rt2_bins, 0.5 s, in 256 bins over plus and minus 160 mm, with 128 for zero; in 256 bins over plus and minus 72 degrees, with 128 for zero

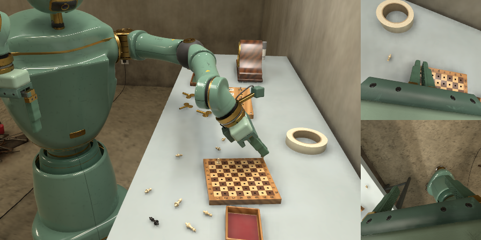R 486 -227 967, 0 0 -100, -77 -64 0, 110. L 782 278 851, 39 53 -76, 80 -60 -1, 6. Camera 1190 -291 1283, -71 53 -46, 60 80 -1

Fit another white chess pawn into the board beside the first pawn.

0 128 128 128 128 128 128 0 101 64 127 108 144 66 255
